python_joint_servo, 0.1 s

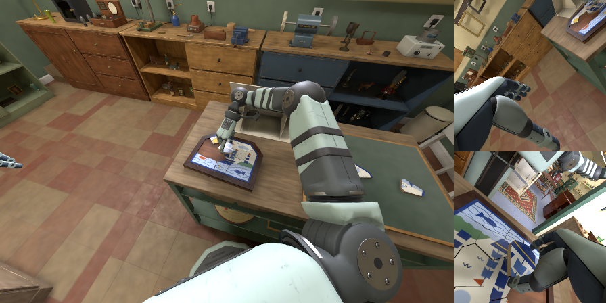R joints 112 19 10 62 -64 -76 -74, 493 -169 74, -9 8 -99, -56 82 12, 36, tips 13 6 105, 13 71 105, 5 38 52, -8 36 47. L joints 169 71 47 100 80 -29 -88, 424 377 275, 1 0 -100, -87 50 -1, 81, tips 13 10 103, 18 -89 104, 3 -90 105, -11 -90 102. Torso joints 678. Base. Head -21 53. Camera 121 -27 564, 56 -22 -80, -37 -93 0
right.servo_j([1.963, 0.332, 0.180, 1.077, -1.108, -1.326, -1.290])
right.gripper.move(0.036)
right.move_thumb(0.013, 0.006, 0.105)
right.move_index(0.013, 0.071, 0.105)
right.move_middle(0.005, 0.038, 0.052)
right.move_ring(-0.008, 0.036, 0.047)
left.servo_j([2.948, 1.241, 0.817, 1.737, 1.402, -0.507, -1.543])
left.gripper.move(0.081)
left.move_thumb(0.013, 0.010, 0.103)
left.move_index(0.018, -0.089, 0.104)
left.move_middle(0.003, -0.090, 0.105)
left.move_ring(-0.011, -0.090, 0.102)
torso.move(0.678)
base.move(0.000, 0.000, 0.000)
head.move(-0.375, 0.919)

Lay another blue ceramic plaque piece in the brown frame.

right.servo_j([1.820, 0.286, 0.416, 0.900, -1.039, -1.555, -1.369])
right.gripper.move(0.021)
right.move_thumb(0.013, 0.018, 0.103)
right.move_index(0.013, 0.060, 0.104)
left.servo_j([2.949, 1.241, 0.818, 1.738, 1.403, -0.507, -1.543])
head.move(-0.376, 0.919)
